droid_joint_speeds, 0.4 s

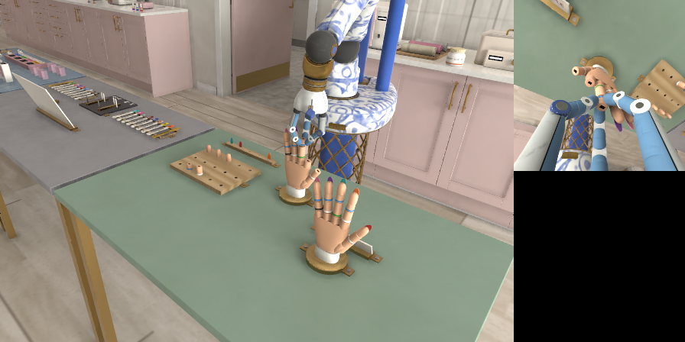R joints -29 39 -38 94 21 58 94, 542 -2 193, -5 -9 -99, -31 -95 10, 10, tips 0 -10 146, 14 8 146, -12 7 147. Torso joints 592. Base. Camera 1477 210 622, -82 -31 -49, -36 93 2

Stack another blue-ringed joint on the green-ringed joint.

[0.01, 0.01, 0.01, 0.00, 0.01, -0.01, 0.00, 1.00, 0.000, -0.003, 0.002, 0.000, 0.000, 0.000, 0.002, 0.000, 0.000, 0.000, 0.000, 0.000, 0.000]
